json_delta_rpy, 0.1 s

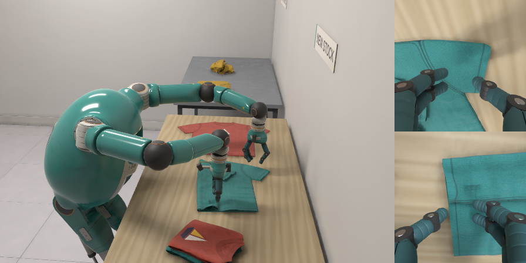R 521 -108 64, -1 0 -100, -23 97 0, 35, tips 0 -27 145, 12 26 146, -12 25 147. L 628 218 71, -1 1 -100, 96 -27 -1, 34, tips 0 26 145, 12 -25 147, -12 -25 146. Base. Camera 791 -1546 945, -22 89 -39, 97 24 1

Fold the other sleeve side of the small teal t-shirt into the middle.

{"right": {"position": {"x": 10.1, "y": 2.9, "z": 0.1}, "grip": 0.27}, "left": {"position": {"x": 2.8, "y": 1.3, "z": -2.3}, "rotation": {"roll": 0.0, "pitch": 0.0, "yaw": -4.1}, "grip": 0.28}}
